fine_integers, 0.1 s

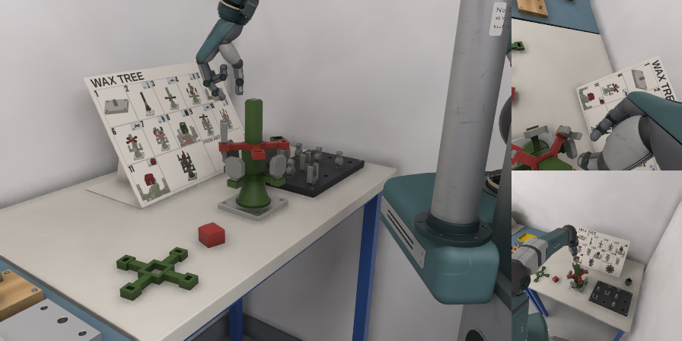R 370 445 1050, 10 -34 -93, 20 93 -32, 11, tips 16 29 125, 15 65 125, 6 44 73. Base. Camera -572 439 1220, 94 -5 -34, -5 -100 1
36978,44472,105030,2730,29563,-5110,1061,1565,2927,12468,1546,6548,12541,607,4427,7289,0,0,0

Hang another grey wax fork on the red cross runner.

39497,42759,105089,8602,30340,-5953,1049,1581,2928,12479,1474,6501,12546,601,4381,7322,-5,1,-6
